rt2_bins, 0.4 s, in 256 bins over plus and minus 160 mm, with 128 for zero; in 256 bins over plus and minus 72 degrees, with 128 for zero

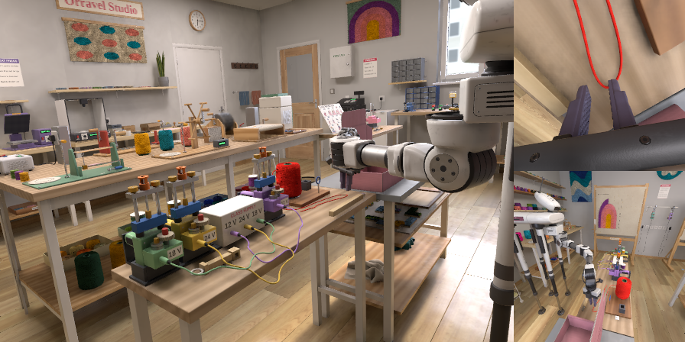R 617 -609 47, 9 -14 -99, 84 -53 15, 22. Camera 288 826 445, 45 -87 -21, -89 -45 -7

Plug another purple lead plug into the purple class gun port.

0 104 145 181 128 128 128 203
